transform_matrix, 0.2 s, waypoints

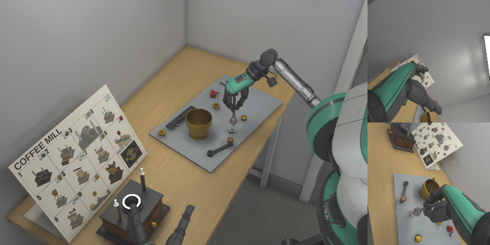R 276 -568 137, 0 0 -100, 98 18 0, 0, tips 15 39 124, 24 54 125, 6 54 125, -10 41 57, -21 41 51. L 499 56 396, -4 -98 17, -99 6 12, 96, tips 15 12 123, 21 -106 124, 4 -106 125, -13 -107 122, -28 -104 102. Base. Camera 448 534 1096, 1 -73 -69, -100 -1 0
right matrix: -0.176 0.984 0.000 0.276 0.984 0.176 -0.001 -0.568 -0.001 0.000 -1.000 0.137; gripper: 0.000; thumb: 0.015 0.039 0.124; index: 0.024 0.054 0.125; middle: 0.006 0.054 0.125; ring: -0.010 0.041 0.057; little: -0.021 0.041 0.051
left matrix: 0.125 -0.991 -0.044 0.499 0.167 0.065 -0.984 0.056 0.978 0.116 0.174 0.396; gripper: 0.096; thumb: 0.015 0.012 0.123; index: 0.021 -0.106 0.124; middle: 0.004 -0.106 0.125; ring: -0.013 -0.107 0.122; little: -0.028 -0.104 0.102
base: 0.000 0.000 0.000

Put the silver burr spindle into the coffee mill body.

right matrix: -0.167 0.986 0.004 0.281 0.986 0.167 0.006 -0.566 0.005 0.005 -1.000 0.157; thumb: 0.016 0.049 0.120; index: 0.022 0.049 0.123; middle: 0.006 0.049 0.123; ring: -0.010 0.042 0.056
left matrix: 0.125 -0.991 -0.043 0.498 0.167 0.063 -0.984 0.056 0.978 0.116 0.174 0.396
